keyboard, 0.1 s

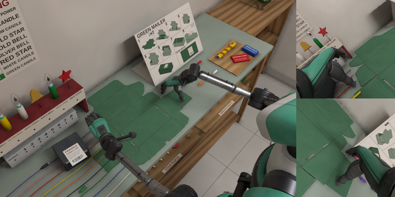R 122 1119 963, 7 100 -5, -84 8 53, 96, tips 15 -12 123, 21 106 124, 4 106 125, -13 107 122, -28 104 102. L -224 1084 747, -29 81 51, 42 59 -70, 96, tips 15 12 123, 21 -106 124, 4 -106 125, -13 -107 122, -28 -104 102. Base. Camera 1142, 0 76 64, 100 0 0

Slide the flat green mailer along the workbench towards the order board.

R> f2 s1 L> f1
